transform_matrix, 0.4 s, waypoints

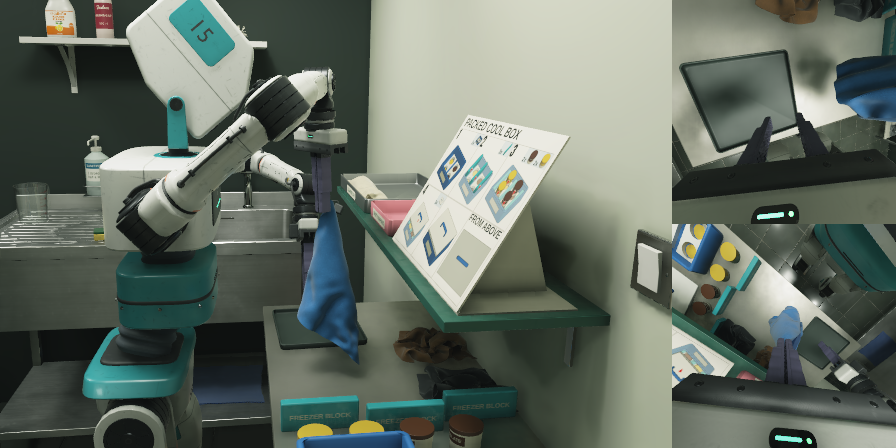R 371 -27 387, 5 1 -100, -53 85 -2, 2. L 354 177 136, 1 -34 -94, 3 -94 34, 45. Base. Camera 259 -1348 673, 10 97 -24, 99 -10 1
right matrix: -0.844 -0.533 0.053 0.371 -0.534 0.846 0.007 -0.027 -0.049 -0.023 -0.999 0.387; gripper: 0.002
left matrix: 0.999 0.033 0.014 0.354 0.035 -0.940 -0.339 0.177 0.002 0.339 -0.941 0.136; gripper: 0.045
base: 0.000 0.000 0.000

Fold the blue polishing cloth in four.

right matrix: -0.845 -0.533 0.054 0.371 -0.533 0.846 0.007 -0.027 -0.049 -0.023 -0.999 0.387; gripper: 0.000
left matrix: 0.999 0.033 0.014 0.354 0.036 -0.940 -0.339 0.177 0.002 0.339 -0.941 0.136
